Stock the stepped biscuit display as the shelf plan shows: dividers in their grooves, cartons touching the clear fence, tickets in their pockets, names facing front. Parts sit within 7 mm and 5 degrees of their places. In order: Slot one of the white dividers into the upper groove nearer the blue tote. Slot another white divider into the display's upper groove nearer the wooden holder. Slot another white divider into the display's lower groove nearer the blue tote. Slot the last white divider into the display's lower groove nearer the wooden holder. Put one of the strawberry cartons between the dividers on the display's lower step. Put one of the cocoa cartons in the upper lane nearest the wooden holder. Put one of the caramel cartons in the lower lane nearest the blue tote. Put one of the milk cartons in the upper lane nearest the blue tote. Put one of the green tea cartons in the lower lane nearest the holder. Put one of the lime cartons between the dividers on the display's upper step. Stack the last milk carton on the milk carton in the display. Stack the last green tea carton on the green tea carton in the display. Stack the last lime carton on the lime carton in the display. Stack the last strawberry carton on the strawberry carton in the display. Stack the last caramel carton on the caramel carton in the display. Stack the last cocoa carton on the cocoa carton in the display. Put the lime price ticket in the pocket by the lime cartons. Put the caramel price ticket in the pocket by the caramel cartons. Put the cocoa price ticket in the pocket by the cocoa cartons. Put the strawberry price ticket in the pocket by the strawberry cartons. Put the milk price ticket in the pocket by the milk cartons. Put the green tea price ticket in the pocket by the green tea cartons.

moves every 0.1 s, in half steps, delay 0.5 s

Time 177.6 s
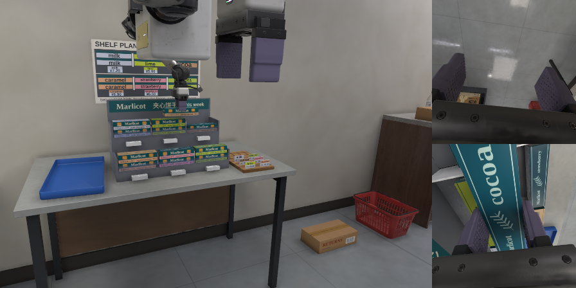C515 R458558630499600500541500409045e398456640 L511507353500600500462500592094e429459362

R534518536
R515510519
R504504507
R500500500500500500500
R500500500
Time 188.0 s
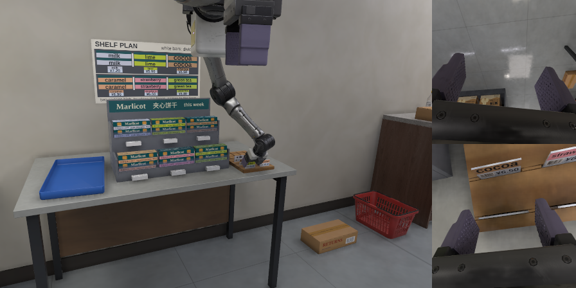C515 R549626617473576559591500542076e509535619 L511502364500600500486500599094e435453393

hold
hold
hold
hold
hold
hold
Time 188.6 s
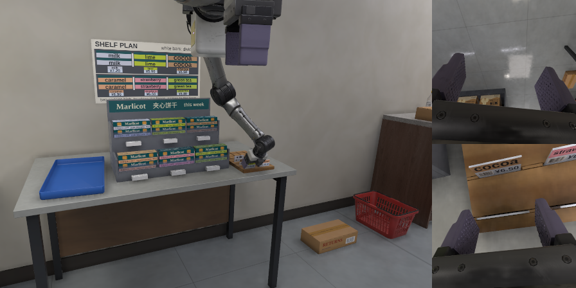C515 R549627618473576559591500542076e509535619 L511502364500600500486500599094e435453393

R500496500
R500482500e488498511
R497462500
R484438501
R466422505
R439422505
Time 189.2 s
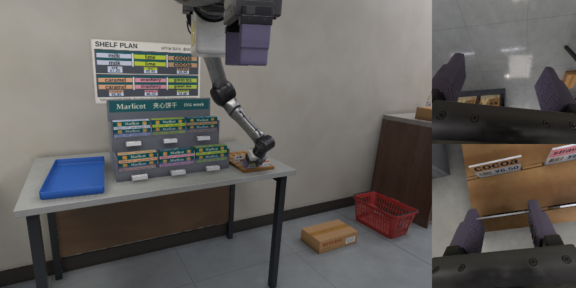C515 R549627617473576559591500542059e509535619 L511502364500600500486500599094e435453393

R419428505
R408436504e432466556
R405440504e432464550
R401444503e436460546
R400446501e439456543
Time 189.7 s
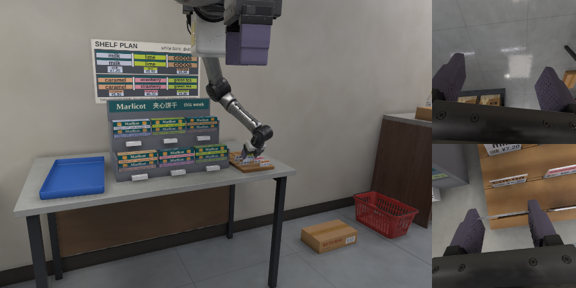C515 R544612618474577559591499541059e504531628 L511502364500600500486500599094e435453393

R397452501e442456538
R395456500e445456535
R394460501e448454532
R394462504e451452530
R392466505
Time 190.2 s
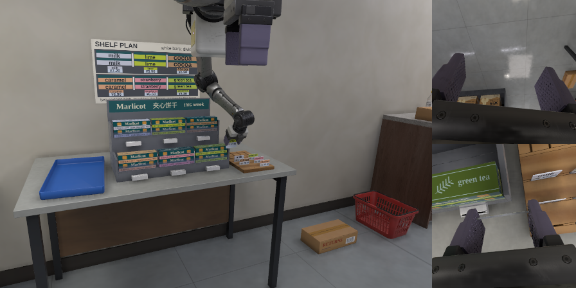C515 R520596618474577559591500541059e487521644 L511502364500600500486500599094e435453393

R394470504
R394470504
R392470502
R391472504
R391476504
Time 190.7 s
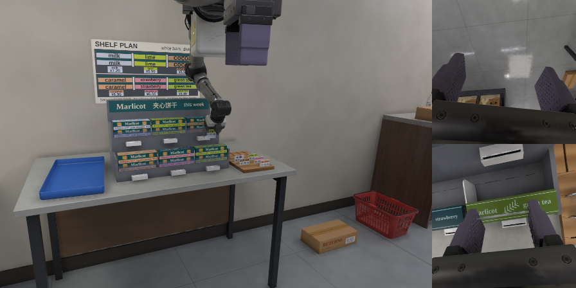C515 R492584619473576559591500542059e473509653 L511502364500600500486500599094e435453393

R394484504
R402496504e469480499
R426520503e472500491
R452542501
R477548499
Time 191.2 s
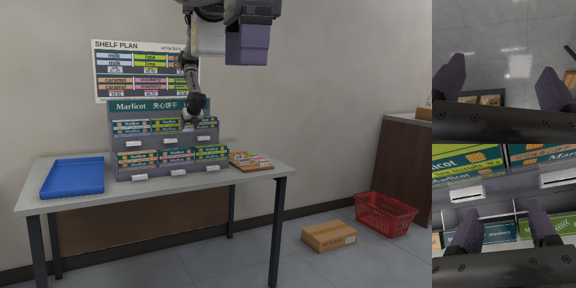C515 R464577620473576559591500542059e463496659 L511502364500600500486500599094e435453393

R493540498
R500522500
R503508500
hold
hold
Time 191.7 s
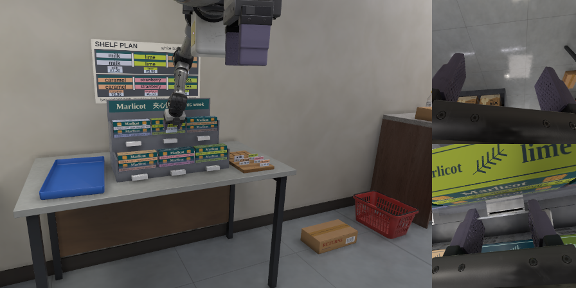C515 R444581621473576559591500542059e456494658 L511502364500600500486500599094e435453393

R498508504
R497518508
R497520506
R500516500
R500514500
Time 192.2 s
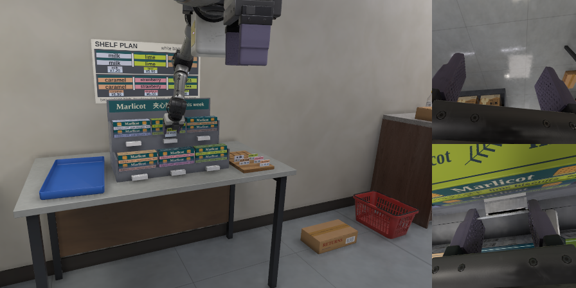C515 R444585621473576559591500542059e456497656 L511502364500600500486500599094e435453393

R500514500
R500514500
R500514500
R500508500
hold
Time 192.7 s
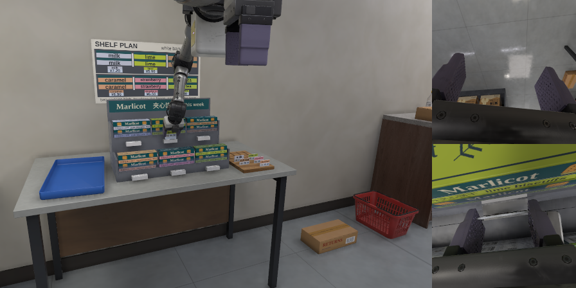C515 R443589622473576559591500542059e456498655 L511502364500600500486500599094e435453393

R500502500
hold
R500502500500500500517
hold
hold
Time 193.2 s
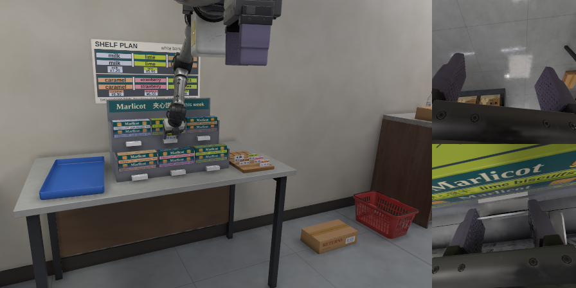C515 R443592622473576559591500542059e455500654 L511503364500600500486500599094e435453393

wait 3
R500494500
R500472500
R503448500
R521440496
R547450492
R579474494
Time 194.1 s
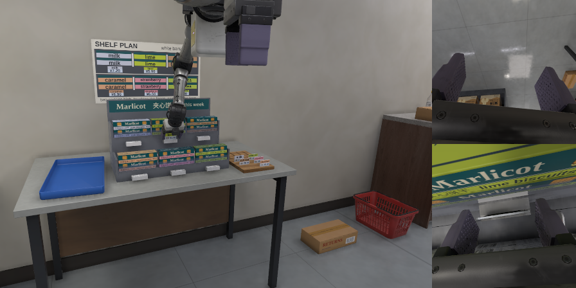C515 R443592622473576559591500542076e455501654 L511502364500600500486500599094e435453393

R602494500e524510502
R613510503
R612518505
R612522508
R612524508
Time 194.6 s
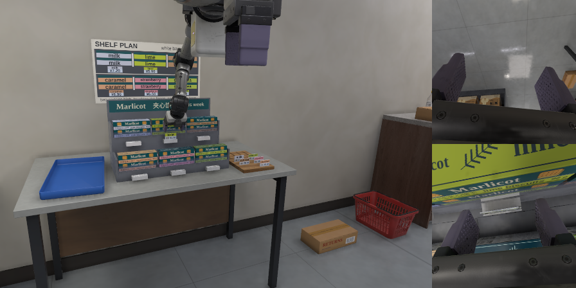C515 R448581621473576559591500542076e458495658 L511503364500600500486500599094e435453393

R609524508
R610524506e537540481
R609524508
R609524508
R612524508
